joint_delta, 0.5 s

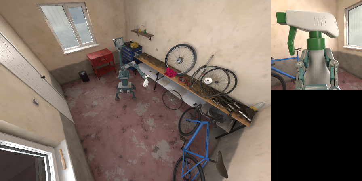R joints 39 45 85 -142 76 -31, 507 -539 1124, 16 -89 44, -98 -17 0, 29. Base. Camera 245 -1903 2279, 2 68 -74, 100 -3 0

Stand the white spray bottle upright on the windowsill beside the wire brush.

R500499499499499499471 B507431473
